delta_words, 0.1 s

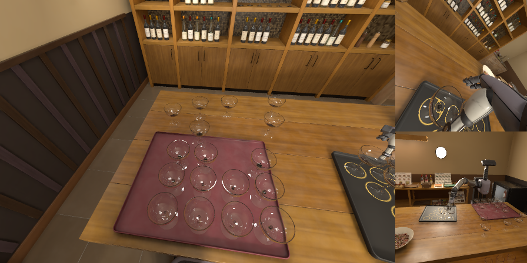R 647 430 330, 0 100 -1, 63 0 78, 81, tips 12 -19 99, 17 96 101, 3 97 100, -10 99 97. Base. Camera 1498, 0 72 69, 100 0 0

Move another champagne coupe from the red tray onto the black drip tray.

R left 1 up 5 tipaway 0t500500500i501503497m500500501r500499500 B500500500
